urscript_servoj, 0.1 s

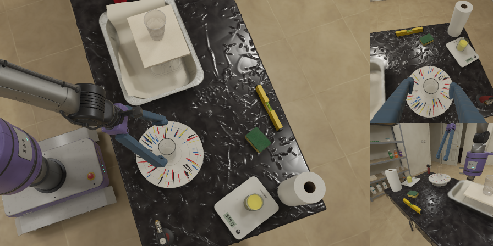R joints 18 17 126 0 16 1, 651 -208 307, 34 -12 -93, -32 -95 0, 115. Torso joints 201. Camera 648 -492 1479, 9 26 -96, 95 -32 0
servoj([0.3225, 0.3051, 2.1942, -0.0087, 0.2763, 0.0104])
rq_move(100)
set_torso([0.201])

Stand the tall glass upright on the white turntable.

halt
